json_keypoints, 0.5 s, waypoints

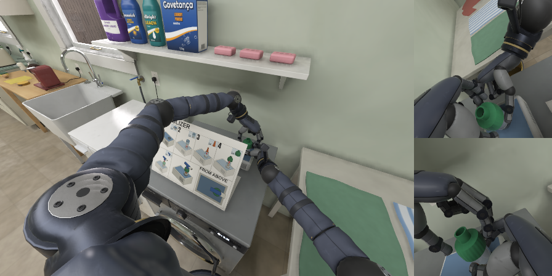R 637 252 106, 14 88 -45, 99 -16 0, 33, tips 16 20 125, 24 68 125, 6 68 125, -10 42 56, -22 42 51. L 636 258 150, 0 1 -100, -39 92 1, 57, tips 16 -9 124, 24 -81 125, 6 -81 125, -10 -41 59, -22 -41 53. Base. Head 42 42. Camera 112 55 645, 55 50 -67, 67 -74 0
{"right": {"points": [620.0, 146.2, 160.1, 611.0, 256.3, 106.3, 663.2, 247.9, 106.4], "thumb": [16.2, 20.1, 124.5], "index": [24.2, 67.8, 125.4], "middle": [6.4, 68.1, 125.1], "ring": [-10.4, 42.3, 56.0], "little": [-21.9, 42.0, 51.1]}, "left": {"points": [636.6, 256.8, 270.5, 621.3, 293.3, 150.8, 651.5, 222.5, 150.1], "thumb": [15.7, -9.1, 124.4], "index": [23.6, -80.8, 125.1], "middle": [6.3, -81.4, 125.3], "ring": [-9.6, -41.2, 58.6], "little": [-21.7, -40.7, 53.1]}, "base": [0.0, 0.0, 0.000], "head": [0.731, 0.732]}

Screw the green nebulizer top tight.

{"right": {"points": [619.7, 147.2, 157.3, 617.9, 256.0, 103.3, 655.4, 250.0, 103.2], "thumb": [17.3, 49.2, 116.3], "index": [21.8, 52.6, 121.7], "middle": [6.1, 54.1, 120.3], "ring": [-10.6, 42.6, 55.7], "little": [-21.2, 41.2, 51.9]}, "left": {"points": [636.8, 258.9, 270.4, 601.0, 275.2, 150.6, 671.3, 242.3, 150.2], "thumb": [14.9, -10.4, 124.4], "index": [23.6, -82.7, 125.1], "middle": [6.3, -82.2, 125.2], "ring": [-9.6, -40.5, 65.7], "little": [-21.6, -40.0, 57.9]}}
